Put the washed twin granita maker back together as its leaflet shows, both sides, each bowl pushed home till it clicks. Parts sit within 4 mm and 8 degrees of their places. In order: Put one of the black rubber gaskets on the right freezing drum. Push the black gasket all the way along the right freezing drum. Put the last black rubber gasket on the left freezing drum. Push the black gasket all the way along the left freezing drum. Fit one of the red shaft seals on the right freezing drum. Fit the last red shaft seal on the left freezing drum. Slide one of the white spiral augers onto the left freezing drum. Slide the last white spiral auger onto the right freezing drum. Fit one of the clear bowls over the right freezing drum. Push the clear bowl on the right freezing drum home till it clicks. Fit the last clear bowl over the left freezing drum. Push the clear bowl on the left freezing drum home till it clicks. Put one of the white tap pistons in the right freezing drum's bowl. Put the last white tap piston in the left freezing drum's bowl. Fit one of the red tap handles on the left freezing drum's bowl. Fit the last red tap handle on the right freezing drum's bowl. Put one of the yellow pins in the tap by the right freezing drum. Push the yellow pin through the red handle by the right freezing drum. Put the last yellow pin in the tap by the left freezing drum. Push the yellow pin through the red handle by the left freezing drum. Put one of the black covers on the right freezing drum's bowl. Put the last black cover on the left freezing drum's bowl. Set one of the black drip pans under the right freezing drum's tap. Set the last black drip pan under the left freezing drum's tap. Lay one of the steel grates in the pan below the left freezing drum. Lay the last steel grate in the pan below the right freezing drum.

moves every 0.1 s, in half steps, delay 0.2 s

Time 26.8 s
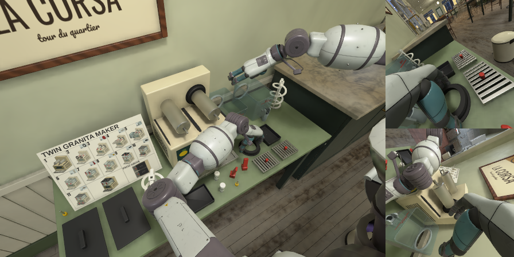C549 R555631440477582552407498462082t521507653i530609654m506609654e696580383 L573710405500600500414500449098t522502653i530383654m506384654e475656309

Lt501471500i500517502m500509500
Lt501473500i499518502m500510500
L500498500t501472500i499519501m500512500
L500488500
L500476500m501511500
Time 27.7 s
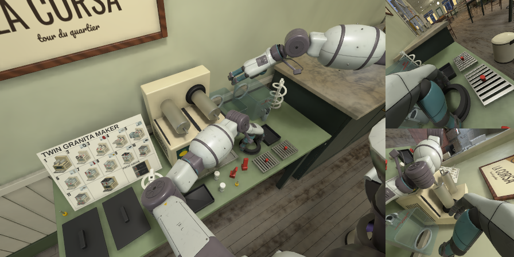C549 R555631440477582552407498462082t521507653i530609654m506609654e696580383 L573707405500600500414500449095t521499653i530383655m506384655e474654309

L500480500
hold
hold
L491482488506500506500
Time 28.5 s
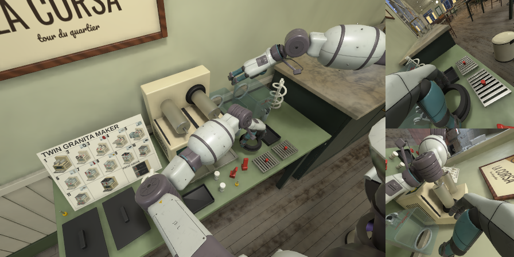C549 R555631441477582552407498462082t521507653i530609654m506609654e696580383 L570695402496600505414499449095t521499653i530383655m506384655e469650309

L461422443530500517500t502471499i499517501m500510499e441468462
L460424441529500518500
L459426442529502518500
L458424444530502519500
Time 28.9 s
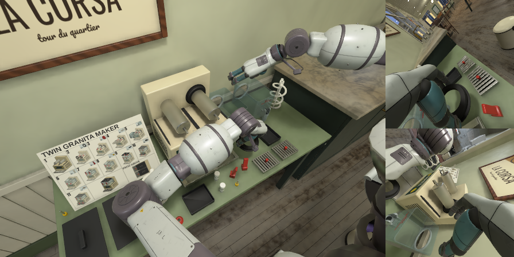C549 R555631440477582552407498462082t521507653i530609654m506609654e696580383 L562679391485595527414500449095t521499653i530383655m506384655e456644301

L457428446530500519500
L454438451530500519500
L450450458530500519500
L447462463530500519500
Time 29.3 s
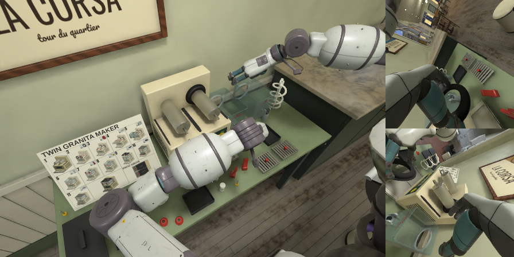C549 R555631440477582552407498462082t521507653i530609654m506609654e696580383 L552662380473584547414500450095t522499653i530383655m505384654e445639292

L442470468529500518500e459488438
L440480473530500519500e460492429
L437488478530500519500e464500418
L436496483531500518500e469508409
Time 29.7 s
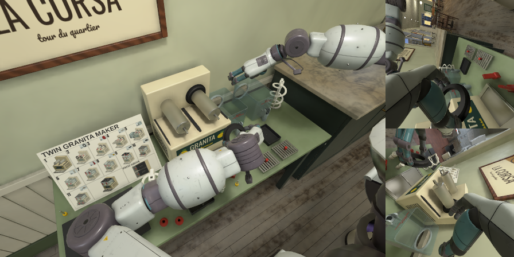C549 R555631440477582552407498462082t521507653i530609654m506609654e696580383 L541653373463567565413500450095t522499653i530383655m505384654e437636279

L433502485531500518500e472510399
L431506489531500518500e476512395
L430508490533500519500e482510393
L429514492532500520500
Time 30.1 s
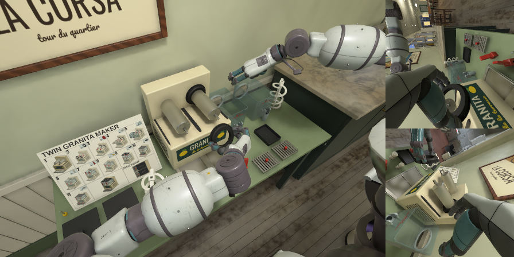C549 R555631440477582552407498462082t521507653i530609654m506609654e696580383 L526650369455545577413500450095t522499653i530383655m505384654e429637260

L428516494532500520500
L427514496531500518500
L426514502531500518500
L430512523523500515500e505506443
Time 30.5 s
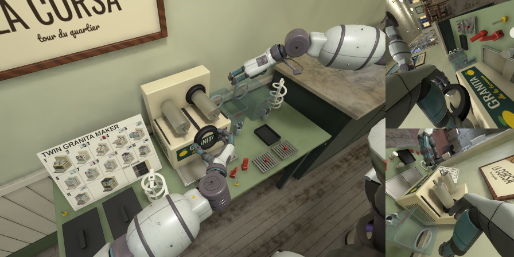C549 R555631440477582552407498462082t521507653i530609654m506609654e696580383 L511651368451519585413499450095t522499653i530383655m505384654e426639237

L437510543515500511500e504502481
L453502551509500505500e501502507
L468504544t500471500m501510500e499504518
L485498526e498500515
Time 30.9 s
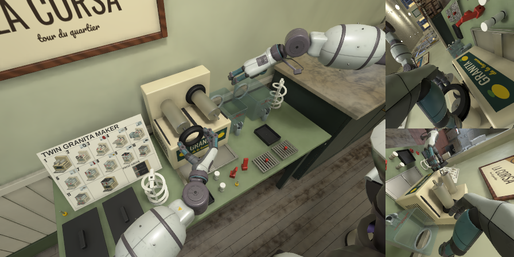C549 R555630440477582552407498462082t521507653i530609654m506609654e696580383 L496652372450499587413499450095t522499653i530383655m505384654e427641225

Le499500506
L500498500
hold
hold
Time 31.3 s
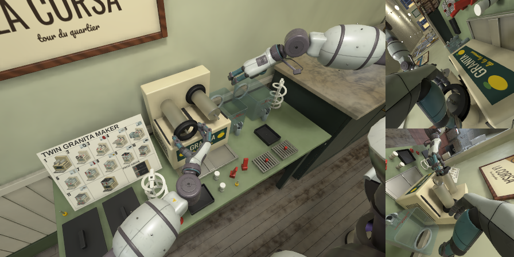C549 R555631440477582552407498462082t521507653i530609654m506609654e696580383 L492652378450498587413499450095t522499653i530383655m506383654e427641227

L495498504497498498500
L492496509493498496500
L490496513
L492498514
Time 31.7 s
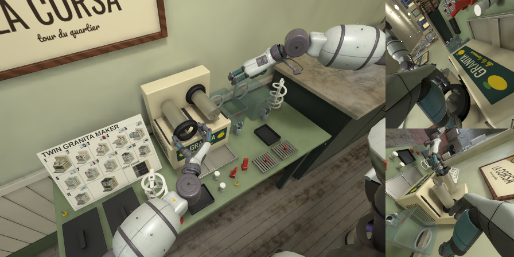C549 R555631440477582552407498462082t521507653i530609654m506609654e696580383 L491652378450499587414499450095t522499653i530383655m506383654e427641228

L492500514
L490498517
L484498525
L479498534
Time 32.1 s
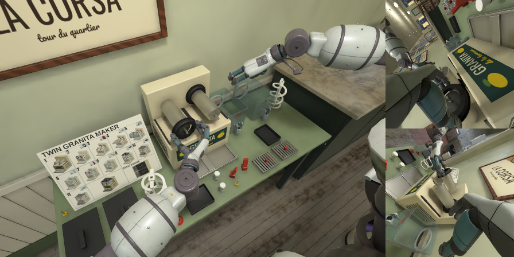C549 R555631440477582552407498462082t521507653i530609654m506609654e696580383 L490652381450501586414499450095t522499653i530383655m506383654e426639230

L478500538e498494524
L480500535t500478500i499513501m501508500e499494522
L488500521t500493501i500504501m500503500e499496513
Lt500501500i500499500m500499500
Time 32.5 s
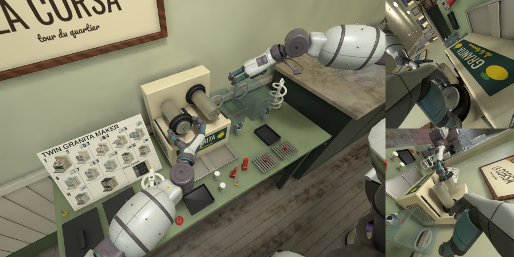C549 R555631440477582552407498462082t521507653i530609654m506609654e696580383 L486652388450501586414499450095t522499653i530383655m506383655e426639234

hold
Li500499500m500499500
Lt499500500i500499500m500499500
Lt500502500i500497500m500497500
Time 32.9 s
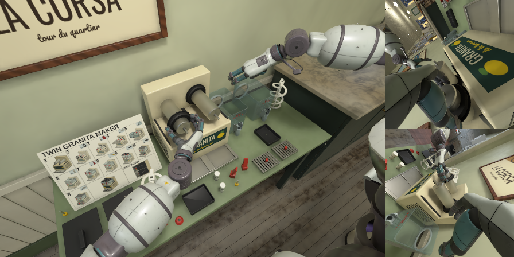C549 R555631440477582552407498462082t521507653i530609654m506609654e696580383 L484652391450501586414499450099t522501653i530381655m506382655e426638236

Lt500504500i500497500m500496500
Lm500497500
Lt500503500i500501500m500499500
Lt500501500
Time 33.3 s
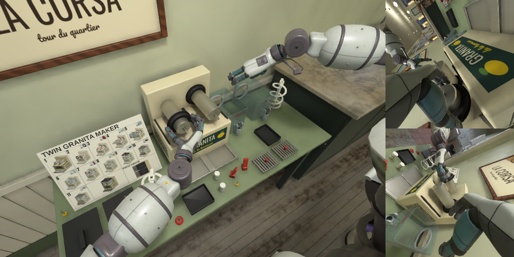C549 R555631440477582552407498462082t521507653i530609654m506609654e696580383 L484652390450501586414499450104t522503653i530378655m506379655e426638236

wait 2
L503498495494498494500t500498500
L507496488487498490500t500494501i500503501m500502500
L509494484479500488500t500499500i500501500m500501500
L509494484472502484500t500497500i500504500m500504500
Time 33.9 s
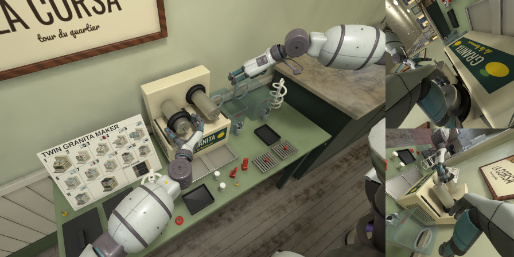C549 R555631440477582552407498462082t521507653i530609654m506609654e696580383 L484652390449503586414500449106t522505653i530379655m506378655e426637236

L506492490469504482500t499494500i500506500m500507500
L500494496468506484500t500491500i500509500m500510500
L499494497468506484500t500490500i500510500m500511500
L501492498466506483500t500494500i500503500m500502500
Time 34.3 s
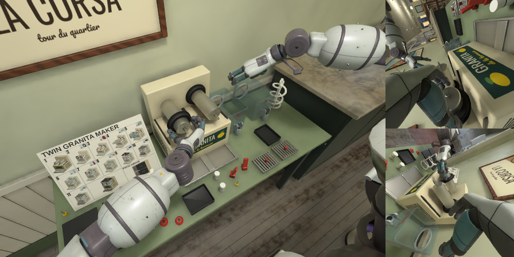C549 R555631440477582552407498462082t521507653i530609654m506609654e696580383 L486652387452527584413499451093t521499654i530385655m506384655e421625239

L501492498466506483500t500484500i500509500m500505500
L500492500466506483500t500501500i500501500m500502500e489394533
L500492500466506483500t500501500m500502500
L501492503466506483500t500505500i500498500m500501500
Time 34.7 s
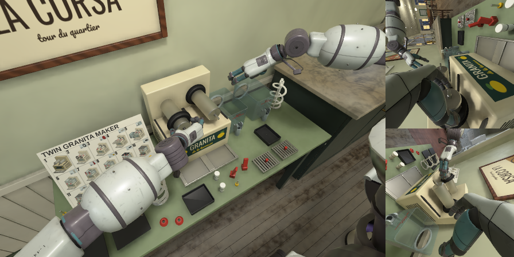C549 R555631440477582552407498462082t521507653i530609654m506609654e696580383 L486651386460550577411498455071t522485654i530395655m506392655e417606243

L499494502466506483500
L498494503466506483500
L490492513469504485500
L484494528475502488500
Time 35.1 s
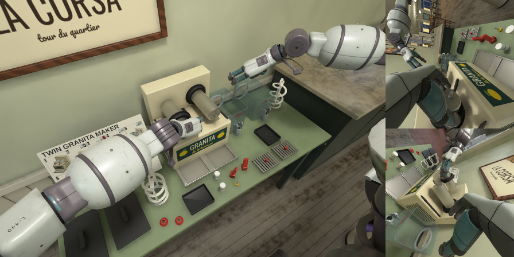C549 R555631440477582552407498462082t521507653i530609654m506609654e696580383 L487651385469569566409498459076t522490654i530393655m506394655e416585250

L472496551486502492500e516462548
L462498568
L455500576498500499500t500499500m500501500
L456504574t500495500i500502500m500502500
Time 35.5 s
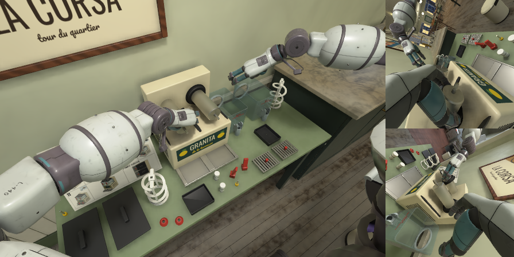C549 R555631440477582552407498462082t521507653i530609654m506609654e696580383 L483650392477581554408500462076t522490654i530393655m506394655e419571259

L457500572t500492500i500504500m500503500e510522540
L462500564e510518535
L472500546t499497500i500501500e509512528
L481498533502498501500t498500500i500499500m500502500e507508520
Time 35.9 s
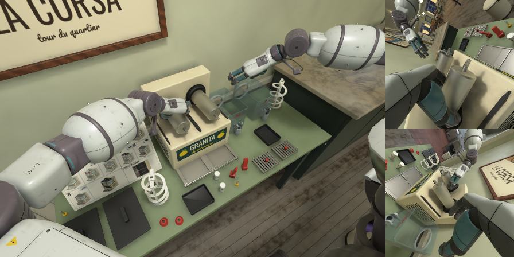C549 R555631440477582552407498462082t521507653i530609654m506609654e696580383 L474651407478582553408500462071t523487654i530396655m506393655e421576268

L487500518t499499500i500501500m500503500
L491502511t499499500
L495498509t499502500i500499500m500499500
Lt498501500i500500499m499502500
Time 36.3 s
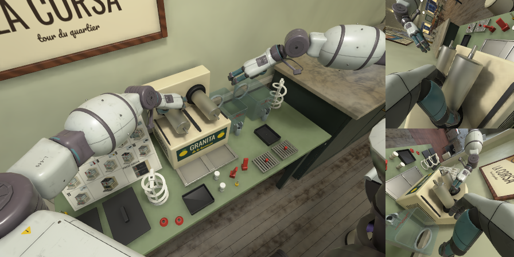C549 R555631440477582552407498462082t521507653i530609654m506609654e696580383 L470651413478582553408500461069t522486654i530396655m506396655e423579273

hold
Lt497503499i500499500m498498500
L495498504
L505484491t498503499i500498500m498497500
L516468475t500504500i500497500m498497500
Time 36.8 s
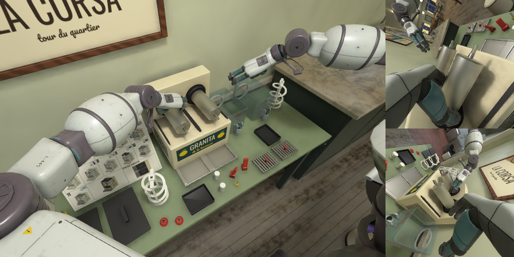C549 R555631440477582552407498462082t521507653i530609654m506609654e696580383 L470650413478582553408500462070t524487654i530396654m507396654e423579273

L528450454t500504500i500497500m500497500e491456463
L534438439i500497500e490448453
L538432436t500502500m500498500e492448452
L533438441e495454456
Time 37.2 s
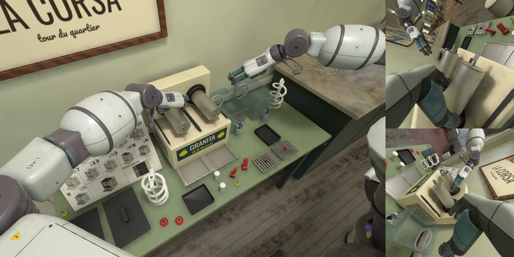C549 R555631441477582552407498462082t521507653i530609654m506609654e696580383 L473645409477582553408500461078t522491653i530392655m506392654e422574269

L527450456e498462467
L519470467
L512484484
hold
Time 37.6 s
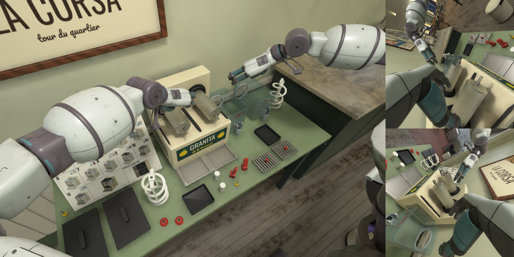C549 R555630440477582552407498462082t521507653i530609654m506609654e696580383 L479632397477581554408500461082t522493653i530391655m506391654e421564260

L500500500
hold
B499500500
B491500498
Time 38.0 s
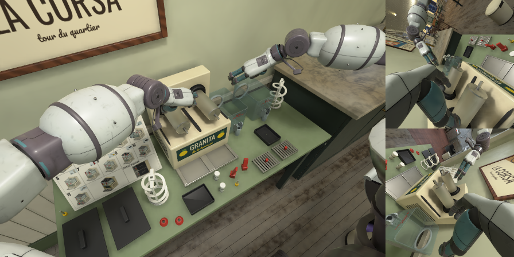C549 R555631440477582552407498462082t521507653i530609654m506609654e696580383 L482629394477582553408500461082t522493653i530391655m506391654e420562258

B476501495
B461501492
B451501490
B447501489
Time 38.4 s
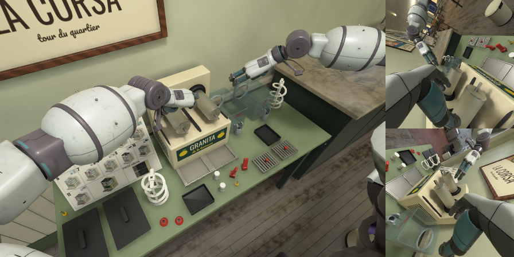C549 R558632438478583552407498463082t521507653i530609654m506609654e699580379 L484631393478582553408500461082t522493653i530391655m506391654e423563255

B451501489
B462501492
B479501496
hold
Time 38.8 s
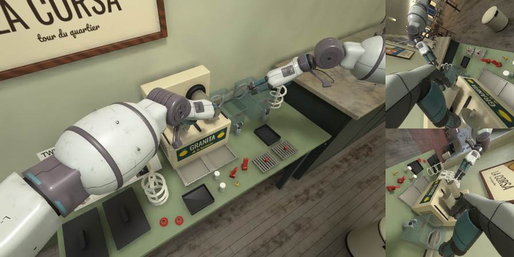C549 R577630418479582553406498466082t521507653i530609654m506609654e714580357 L501628375479581554407500464082t522493653i530391655m506391654e434562243

hold
hold
hold
hold
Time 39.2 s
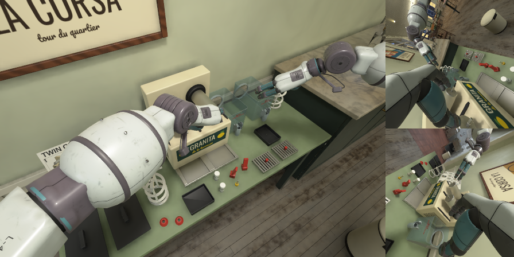C549 R580631415479582553406498466082t521507653i530609654m506609654e718580351 L504629372480582554406500465082t522493653i530391655m506391654e437562239

hold
hold
hold
hold
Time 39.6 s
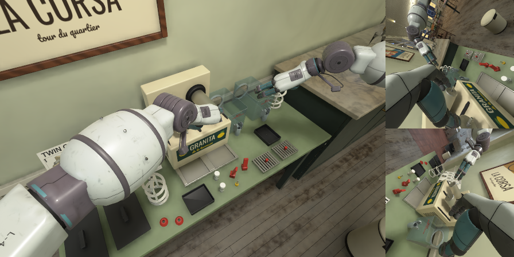C549 R580630415479582553406498466082t521507653i530609654m506609654e718580352 L504629372480582554406500465082t522493653i530391655m506391654e437562239

hold
Li499499500m500501500
Lt500504501i498495501m500514496
Lt500511500i495488500m501536481
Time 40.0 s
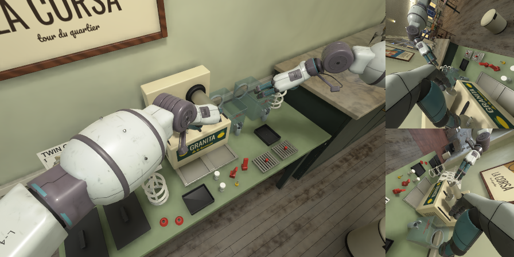C549 R580631415479582553406498466082t521507653i530609654m506609654e718580352 L504629372480582554406500465082t522493653i530391655m506391654e437562239

Lt500515499i493487499m502546459
Lt500515498i494487498m502536448
Lm502517462
Lt500505499i499496499
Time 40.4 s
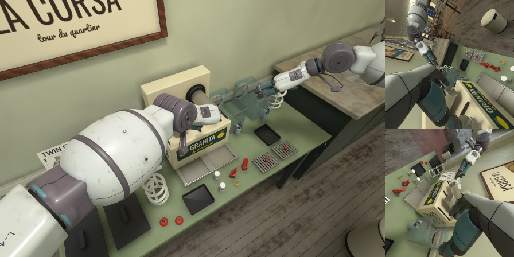C549 R580631415479582553406498466082t521507653i530609654m506609654e718580352 L504629372480582554406500465079t521504653i525379655m506429632e437562239

Lm500501494
hold
R492496498 L497508494498498499500t500492502i500503501m500500499
R473484494498496499500 L493526480496492495500t500488502i500506502
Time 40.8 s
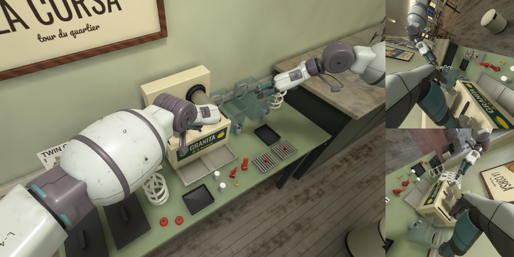C549 R580631415479582553406498466082t521507653i530609654m506609654e718580352 L504629372480582554406500465085t521514652i522370653m508445594e437562239

R450472488496494500500 L486546464493484492500t500486501i500509502
R429460483496492500500 L480564450491478488500t500489500i500510501e488510464
R417454481496490500500 L473574441489474487500t500491500i500510500e487518458
R412450480496490500500 L474580437487472486500t500491500i500509500e484526452
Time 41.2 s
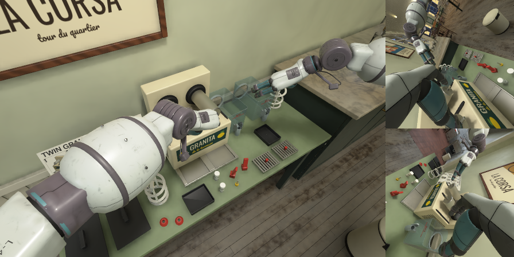C549 R575628414478583551407498464082t521507653i530609654m506609654e714579355 L503635368479584550409502459070t522502654i522377655m508445593e436564236

R412452480494490499500 L474582437488472484500t500491498i499510500e485532453
R411452480494490499500 L475580438488474484500t500490492i499510497e484540452
R412452480493490501500e423470535 L475580438487474486500t502490486i500509493e486550448
R412448480495490502500e423468530 L474580437487472486500t503490482i502508488e489550450
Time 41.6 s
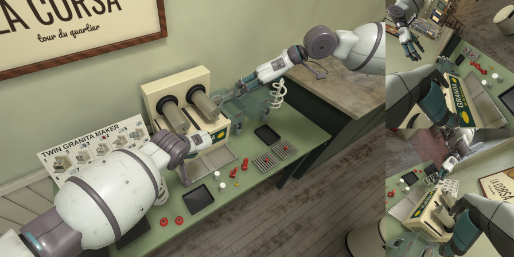C549 R559619410475585547409497458082t521507653i530609654m506609654e700573363 L498649356479589540418506443054t522492653i522389655m508445593e433569226

R413450479495490502500e420470528 L474580437487472486500t502495490i503508485
R412452478494490499500 L474582437487472486500t500495494i502509488
R412452480494490499500 L473582439487472486500i501504493
R417456481495492502500e421476518 L472582436487474486500t500499499i500499501
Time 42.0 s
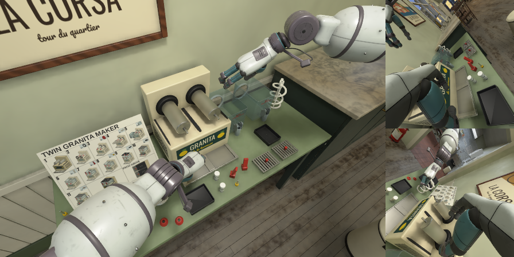C549 R537607405472587540413495451082t521507653i530609654m506609654e683567370 L492669341483595526434509425031t524477635i523404642m508445593e430579216

R429462483495492502500 L474580437487474486500t500496498i500503499m500500498
R448466487497494501500 L474578437487472486500t500501500i500502499m500501500
R465478492 L473578439489472487500t500500499e504536452
R486492497500498500500 L474578440489474487500t500501501m500500501e505532455
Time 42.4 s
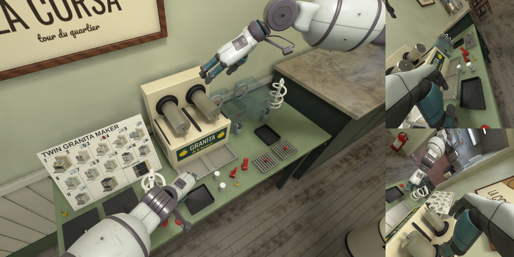C549 R520598400470589534416493446082t521507653i530609654m506609654e666562374 L486687327489598514451507413026t524474633i524408637m508445593e430590204

L478568449491478488500e504526464
L481554460492482491500e504520472
L489532475494488494500e503512483
L495514488t500500499e501504494
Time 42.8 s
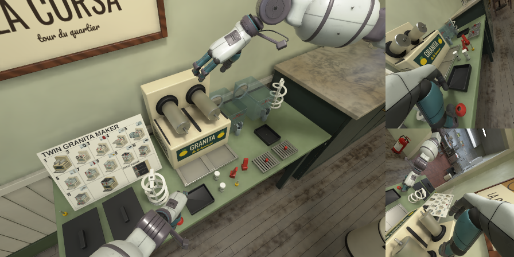C549 R515595399470589533417493444082t521507653i530609654m506609654e661561375 L482702315496600506468504405025t524474633i525410635m508446593e431597195

hold
hold
hold
L502514501
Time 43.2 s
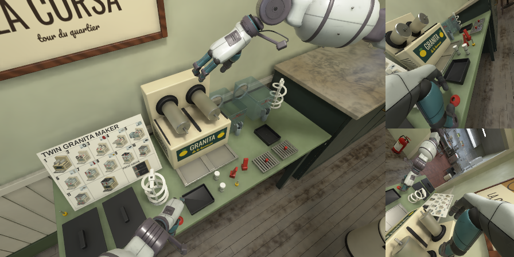C549 R515595399469589533417492444082t521507653i530609654m506609654e661561375 L479708310500600502475502403025t524473633i525410635m508446593e431599192

L503528504
L503536504
L501534503
L500526500
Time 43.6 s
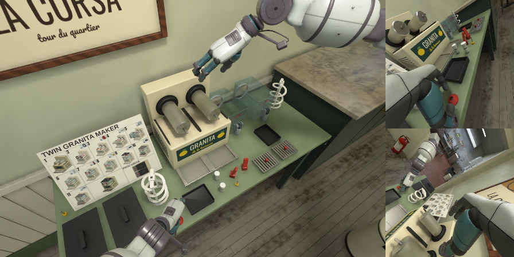C549 R515595399469589533417492444082t521507653i530609654m506609654e661561375 L480711310500600502475502403025t524473633i525410635m508446593e431600194

R500500500 L498516499
L499508497
L501504498
hold
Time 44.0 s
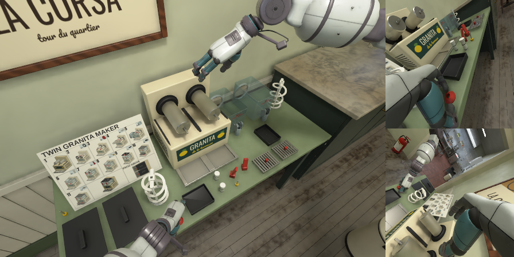C549 R515595399469589533417492444082t521507653i530609654m506609654e661561375 L480716311500600502475502403025t524473633i525410635m508446593e431603196

Lt500499500i500501500
Lt500496501i500504501
hold
Lt500496500i500505500
Li500505500
Lt500498500i500505500
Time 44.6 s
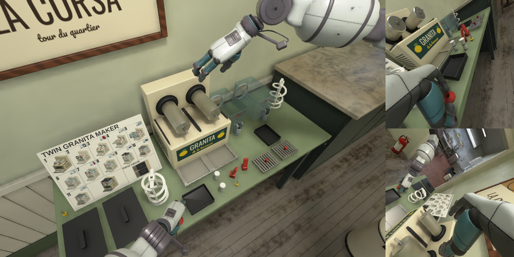C549 R515595399469589533417492444082t521507653i530609654m506609654e661561375 L480716311500600503475502403021t524471633i525413635m508446593e431603195

Lt500498500i500505500
Lt500497500i500504500
Lt500497500i500504500
Lt500499500i500501500
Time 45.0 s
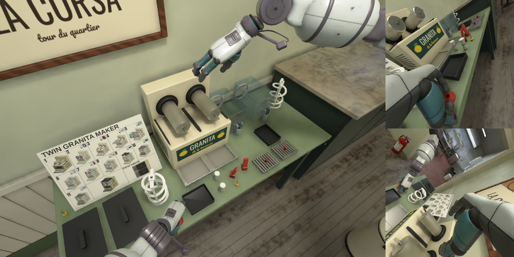C549 R515595399469589533417492444082t521507653i530609654m506609654e661561375 L480716311500600503475502403015t524468633i526418635m508446593e431604195

Lt501496498i501505498m500500497
Lt501493497i501508496m500501496
Lt501492497m500500496
Lm500500496
